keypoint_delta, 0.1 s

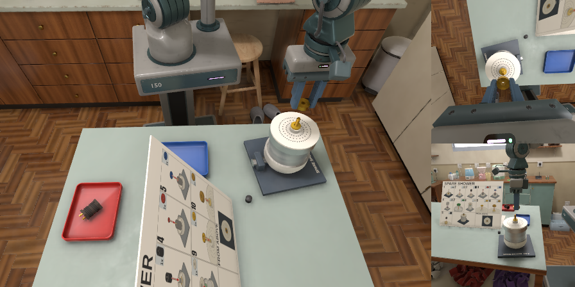R 189 405 421, 0 100 -1, -100 0 -9, 27. Base. Camera 627, 1 80 61, 100 -1 0

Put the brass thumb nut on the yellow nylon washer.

R500516496473499498527499503 B500500500
